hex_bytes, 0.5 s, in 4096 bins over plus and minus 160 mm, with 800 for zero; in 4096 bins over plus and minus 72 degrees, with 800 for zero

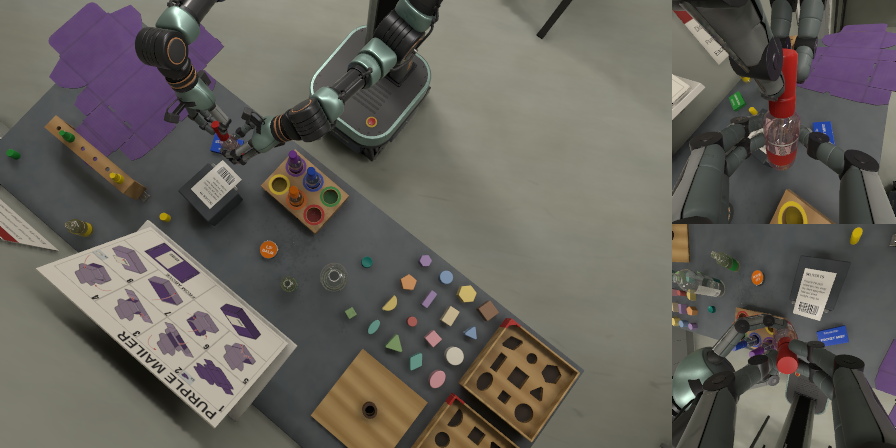R -263 1024 396, 23 93 -29, -84 34 43, 10, tips 0 -13 145, 12 13 145, -12 15 145. L -242 1086 378, -81 58 -2, 20 31 93, 31, tips 0 22 143, 12 -26 147, -12 -26 147. Base. Camera 1303, 0 99 17, 100 0 0

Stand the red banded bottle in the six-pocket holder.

800800800800800800E418006858C580092487780095A8A5800800800800800800E04800800800800800800800800800800800800
